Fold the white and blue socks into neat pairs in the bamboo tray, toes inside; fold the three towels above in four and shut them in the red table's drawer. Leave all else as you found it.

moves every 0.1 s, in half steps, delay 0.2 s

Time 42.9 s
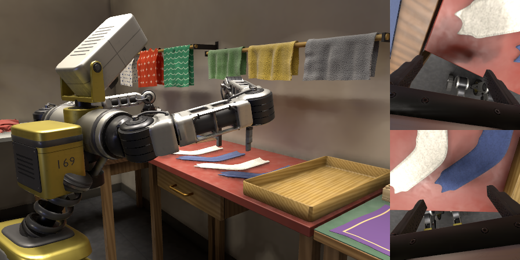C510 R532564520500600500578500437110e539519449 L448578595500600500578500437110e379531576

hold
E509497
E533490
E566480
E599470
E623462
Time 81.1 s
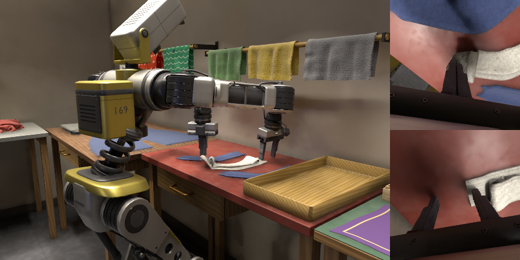C510 R573586567490598514419500442060e564518490 L506578552500600500595500469001e458521605

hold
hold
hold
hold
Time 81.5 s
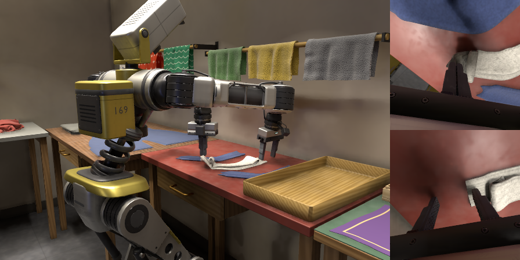C510 R573586567490598514419500442060e564518490 L506578552500600500595500469001e458521605

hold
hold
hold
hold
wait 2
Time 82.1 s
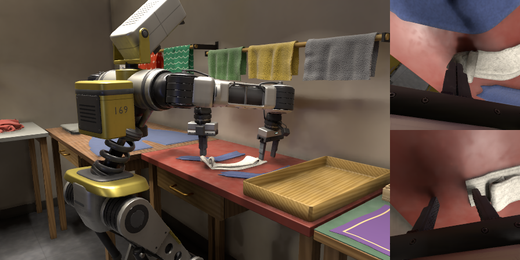C510 R573586567490598514419500442060e564518490 L506578552500600500595500469000e458521605

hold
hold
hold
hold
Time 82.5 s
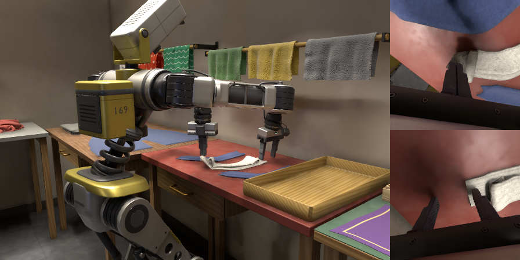C510 R573586567490598514419500442060e564518490 L506578552500600500595500469001e458521605

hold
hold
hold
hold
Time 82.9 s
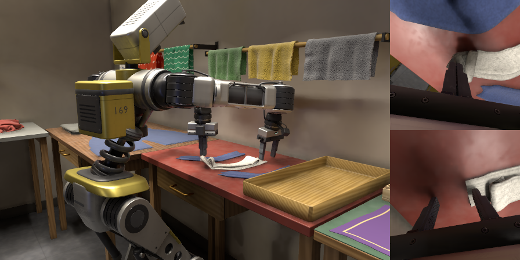C510 R573586567490598514419500442060e564518490 L506578552500600500595500469001e458521605

L512492495500496500500
L523484492500494500500
L530480491500492500500
L530480491500492500500
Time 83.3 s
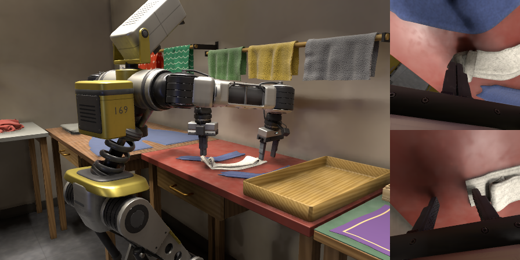C510 R573586567490598514419500442060e564518490 L508577551500600500595500470001e459520603

L533484491500492500500
L534492493500492500500
L536496494500490500500
L537498493499490499500
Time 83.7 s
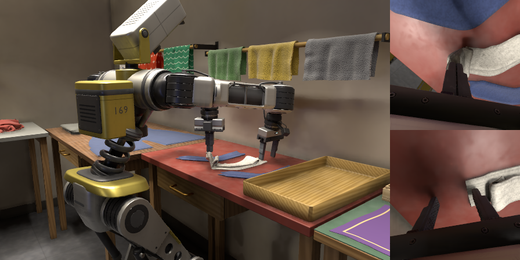C510 R573586567490598514419500442060e564518490 L515574549500600500597500476001e464519599

L537502493499492499500
L537510496500492500500
L536512497501490499500
L536514497501490499500
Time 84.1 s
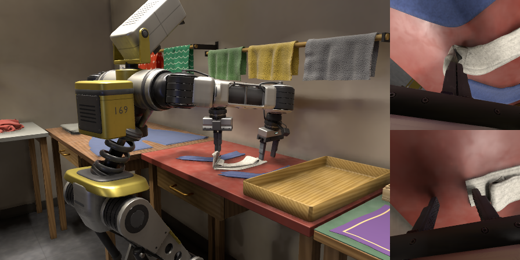C510 R573586567490598514419500442060e564518490 L523574548500600500598500482001e468519594

L533518497500492500500
L528524498500494500500
L527526500
L524524500499496499500
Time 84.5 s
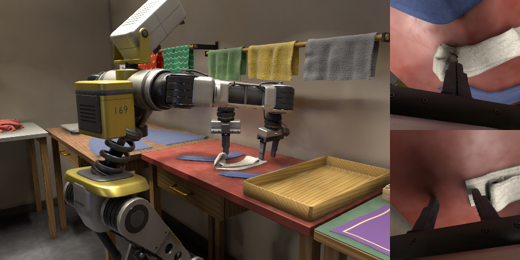C510 R573586567490598514419500442060e564518490 L530577547499600500599501489001e472520589

L516514499
hold
L501500501501500499500
hold
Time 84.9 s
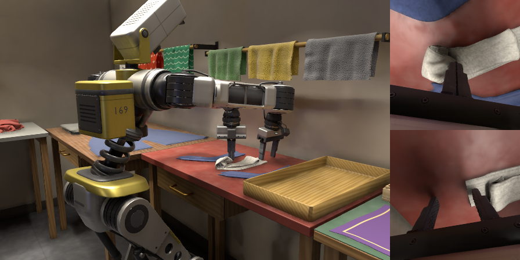C510 R573586567490598514419500442060e564518490 L534581547500600499600500491001e473522586

L500500500
hold
hold
hold
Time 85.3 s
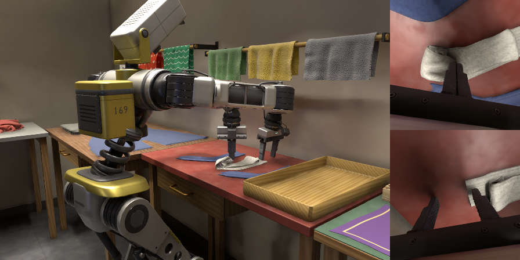C510 R573586567490598514419500442060e564518490 L534581547500600500600500491001e473522586

hold
hold
hold
hold
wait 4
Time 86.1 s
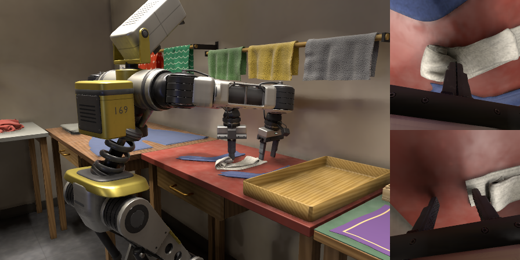C510 R573586567490598514419500442060e564518490 L534581547500600500600500491001e473522586

hold
hold
hold
hold
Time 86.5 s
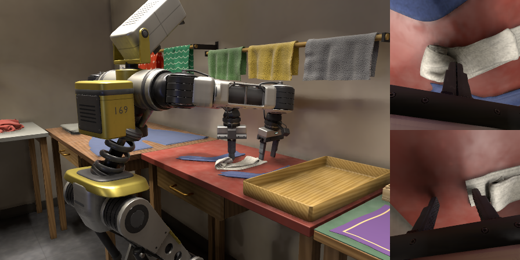C510 R573586567490598514419500442060e564518490 L534581547500600500600500491000e473522586

L501506499
L506514497
L507518496
L506516495500500500512
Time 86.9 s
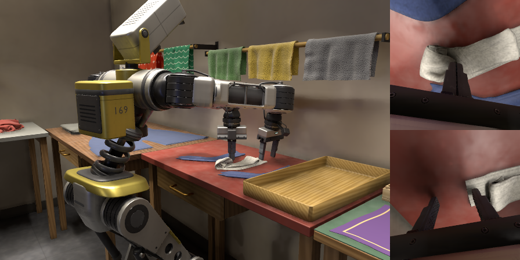C510 R573586567490598514419500442060e564518490 L535583547500600500600500491000e473522585

L504508496
L507502499500500500517
L507500502
L506498500
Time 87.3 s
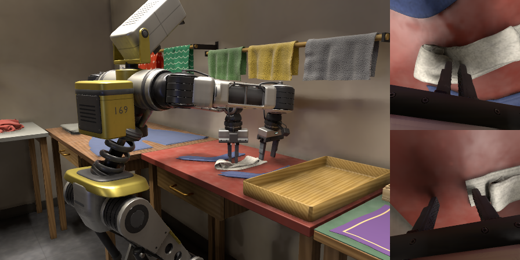C510 R573586567490598514419500442060e564518490 L536585547500600500600500491026e474523584

L497482503
L489466502
L486458505
L480460508500502500503
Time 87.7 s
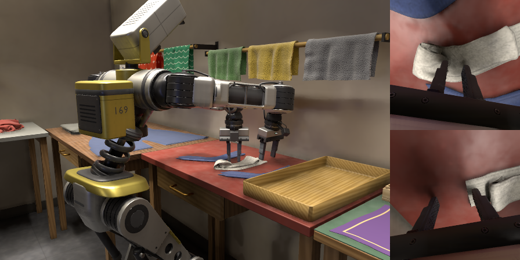C510 R573586567490598514419500442060e564518490 L535581547500600500600500491026e474521585

L461474520500506500500
L439486534500508500503
L429492541499510501500
L428492539500512503503
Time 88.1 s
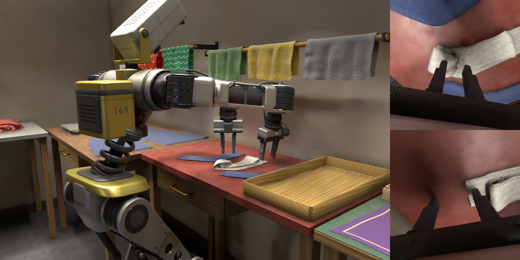C510 R573586567489598514419500442060e564518490 L527575551501600500599499488032e469518594

L428492539501512501500
L426494541500512500504
L426494541499512501500
L428492539500512503503
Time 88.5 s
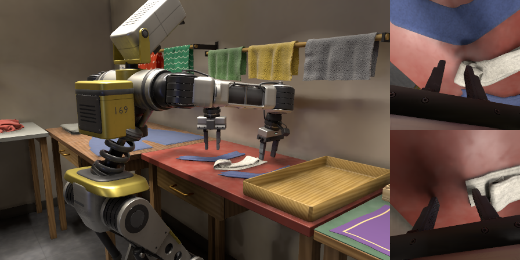C510 R573586567489598514419500442060e564518490 L512573560501600500598499479039e456518606

L429492541501512501500
L427494542501512501503
L427494542499512501500
L433492537499510501500
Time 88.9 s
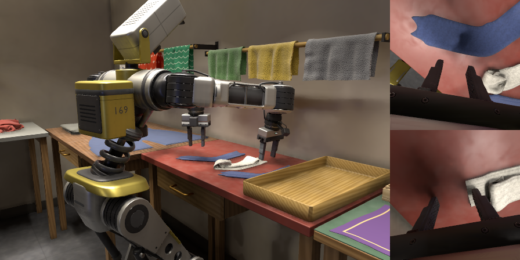C510 R573586567489598514419500442060e564518490 L496572568501600500596499471045e442516616

L458496522501506501500
L484498506501502501500
hold
L500500500
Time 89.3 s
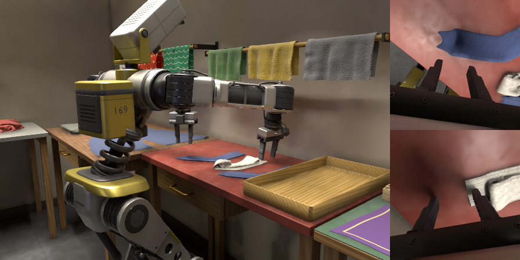C510 R573586567490598514419500442060e564518490 L487571573501600500594499466045e432516620

R497496500500500500490
R490476498
R480458494500500500485
R464466484
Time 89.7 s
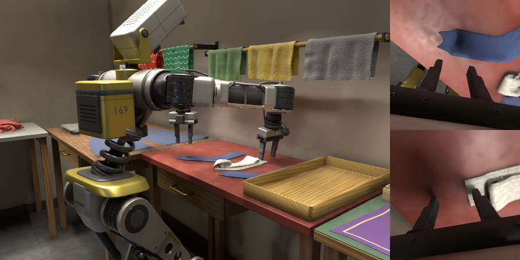C510 R572586567489598514419500441060e564518490 L487571573500600500594500466045e432516620

R449486477500500500480
R442498472
R443498474
R464498484
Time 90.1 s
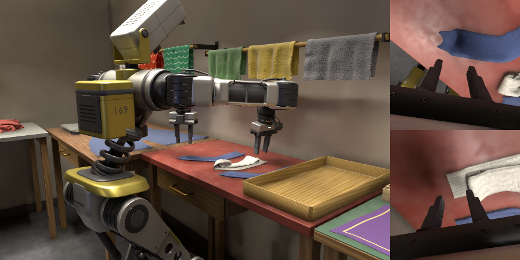C510 R562580563490598514419500442040e565515483 L487571573500600500594500466045e432516620

R486500494
R499500499
hold
R501502501
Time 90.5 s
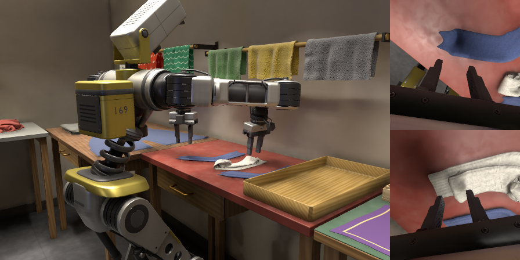C510 R558580560490598514419500442040e566515481 L487571573500600500594500466045e432516620

R501510501
R500520500500500500497
R501524499
R503524500500500500497
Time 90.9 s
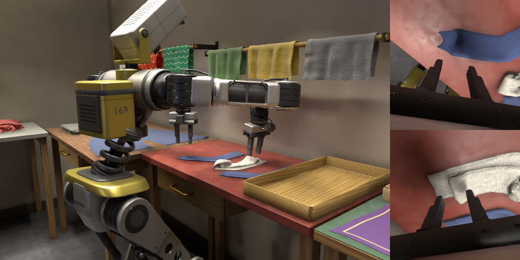C510 R558582560490598514419500442039e565516481 L487571573500600500594500466045e432516620

R501524501
R500524500500500500494
R497514497
R497504497500500500494
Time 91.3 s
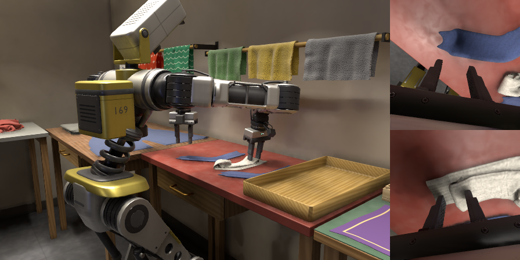C510 R558587560490598514419500442030e565518482 L487571573500600500594500466045e432516620

R496500496
R496500496500500500495
R494500497
R496500498500500500493
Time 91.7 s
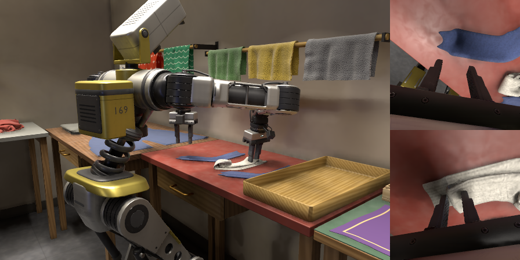C510 R557587560489598514419500442018e565518482 L487571573500600500594500466045e432516620

R497500497
R496500496500500500497
R494500497
R494502497500500500495
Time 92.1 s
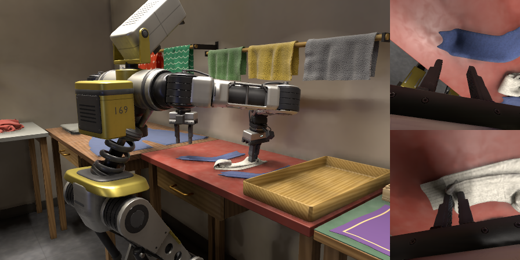C510 R556587559490598514419500442008e565518481 L487571573500600500594500466045e432516620

R496502496
R496502496
hold
hold
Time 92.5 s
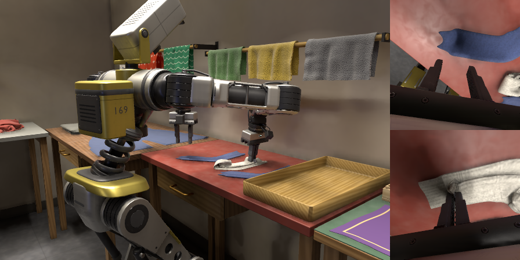C510 R555587558490598515419500442004e565518480 L487571573500600500594500466045e432516620

hold
R499492499497502500500e501488504
R497482497496504498500
R497474500496504496500
R496474498496504496500
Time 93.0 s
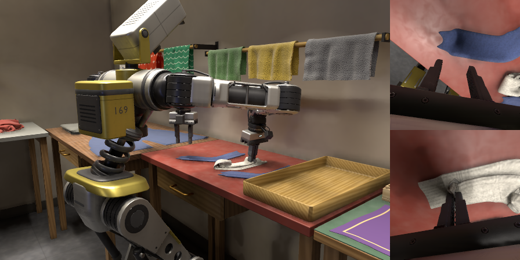C510 R555586558490599513418500442004e566516480 L487571573500600500594500466045e432516620

R493472495496510498500
R488470492496514498500
R485466492496516498500
R486468494496516498500
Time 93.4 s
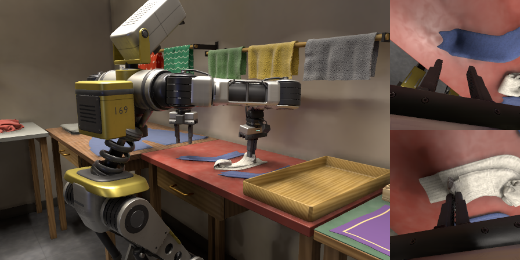C510 R554580557493599511415500447004e566513480 L487571573500600500594500466045e432516620

R492480497
R496494498
hold
R500500500500502500500
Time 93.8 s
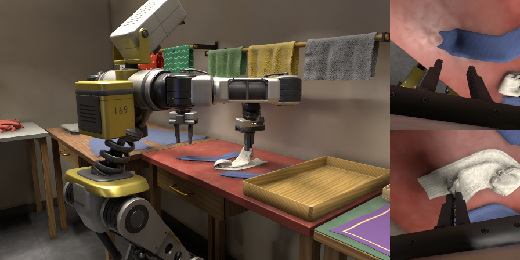C510 R551575556495599509411500454004e566511480 L487571573500600500594500466045e432516620

hold
hold
R489492494499506499500 L485502516
R476484489496514498500 L467506533
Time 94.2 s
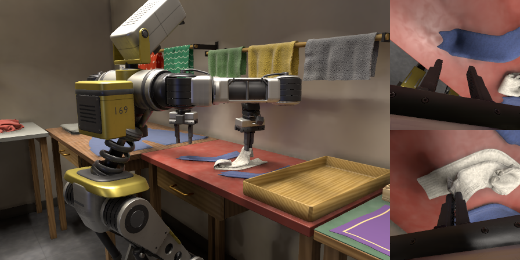C510 R551575556495599509411500455004e566511480 L487571573500600500594500466045e432516620

R472480488496516498500 L459506541
R472482488496516498500 L462506538
R471488486496516498500 L476504522
R467492487494516500500
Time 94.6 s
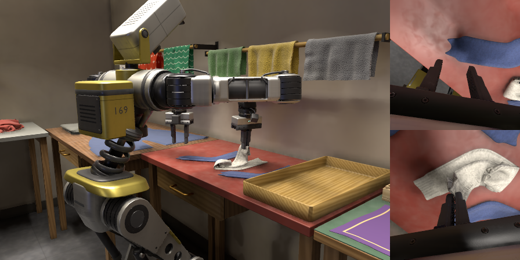C510 R547572554497600507407500463004e566510480 L480572580500600500594500466045e420516622

R467496487494516500500
R467498487496518498500 L501500501
R467506487496518498500
R467512487494516500500
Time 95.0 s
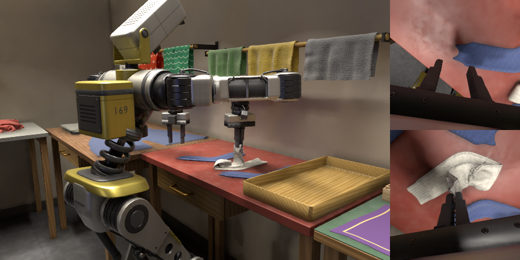C510 R540570551499600504403500475004e566509482 L478572582500600500594500466045e419516623

R466516490494516500500
R468518492494516500500
R472522493497514500500e499504514
R476526495500512500500e498504510
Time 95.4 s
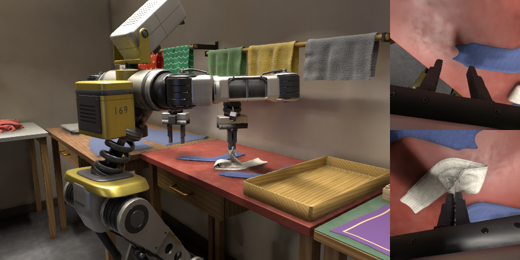C510 R533573549500600501401500487004e565510485 L478572582500600500594500466045e419516623

R479526498500512500500
R480526496500512500500
R487516498
R496506498
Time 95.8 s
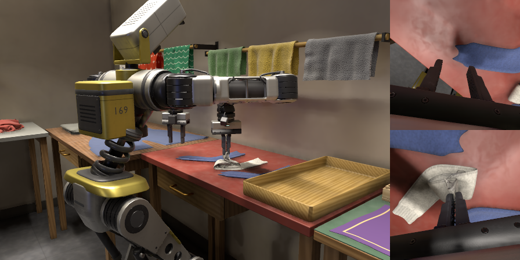C510 R528578548500600500400500496004e565512488 L478572582500600500594500466045e419516623

hold
hold
R500506500
R500512500
R497514500
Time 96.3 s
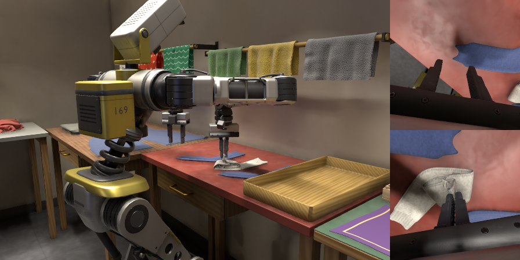C510 R527580548500600500400500498004e565512488 L478572582500600500594500466045e419516623

R496512498500502500510
R492508500
R487504501500500500516
R487500501
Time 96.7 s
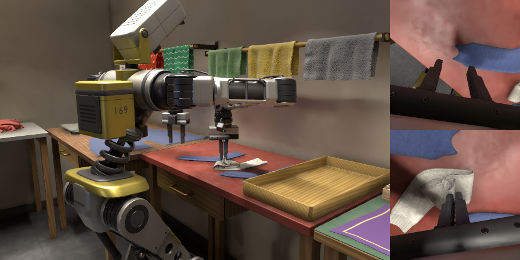C510 R526582547500600500400500499014e565514488 L478572582500600500594500466045e419516623

R486500499
R483498499
R480498502
R480498502
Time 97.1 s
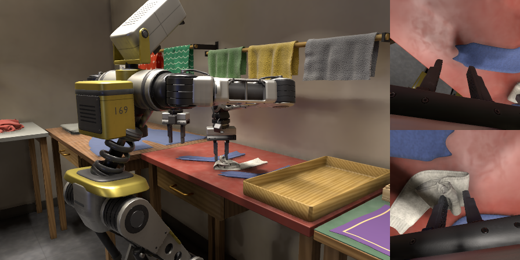C510 R523582547500600500400500499028e564514490 L478572582500600500594500466045e419516623

R480496499
R486482499500494500500
R494468500500490500500
R501460501500488500500
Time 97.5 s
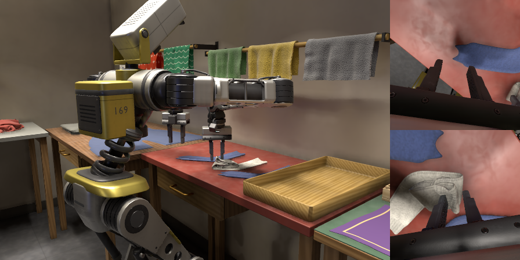C510 R519581547500600500400500498028e564513493 L478572582500600500594500466045e419516623

R500462500499490501500
R500478500500494500500
R500492500
hold
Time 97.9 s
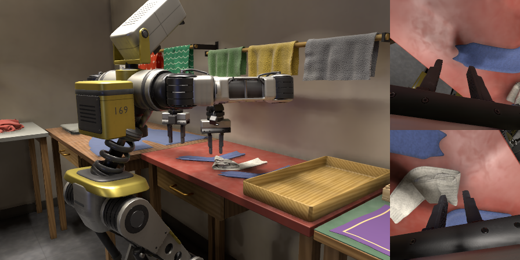C510 R518574548500600500400500490028e564510492 L478572582500600500594500466045e419516623

hold
R536500513499488501503
R571500524499478501505
R588500528500474500500 L500500500
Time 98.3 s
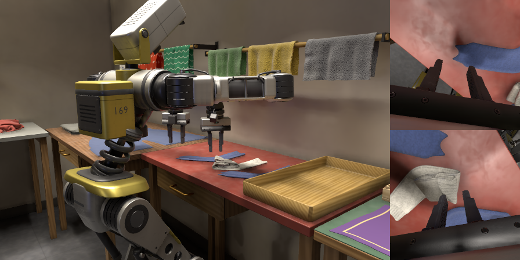C510 R521573549500600500401500487031e564510491 L478572582500600500594500466045e419516623

R588500528501474499500
R587498529500474500500
R585498528500474500505
R585500528501474499500e499494501
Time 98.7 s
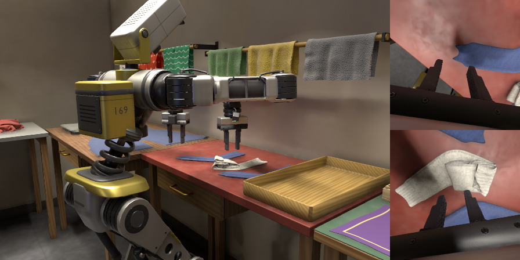C510 R540573555500600500405500468033e565510488 L478572582500600500594500466045e419516623

R585502528501474499500
R573518526500478500500
R559538522500480500500
R554548521501480499500
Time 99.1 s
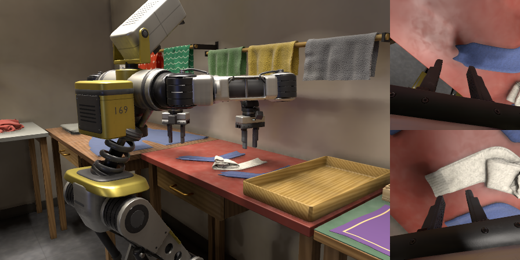C510 R557574560499600500412499452038e564510489 L478572582500600500594500466045e419516623

R550546519501482499500
R531528513
R511510503501496499500
hold
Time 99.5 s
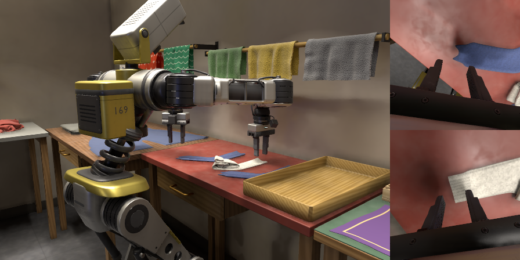C510 R567583564499600500419499442038e563515493 L478572582500600500594500466045e419516623

R500500500
hold
R496508498
R493516495500500500497
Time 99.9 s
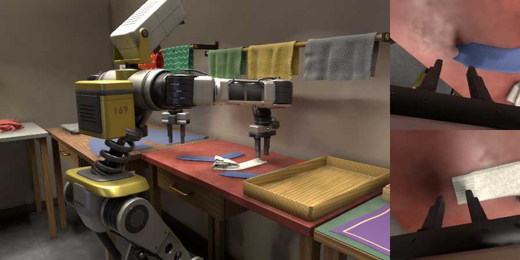C510 R567583564500600500419500441038e563515493 L478572582500600500594500466045e419516623

R495520494
R496518496
R497518497
R497518497500500500495
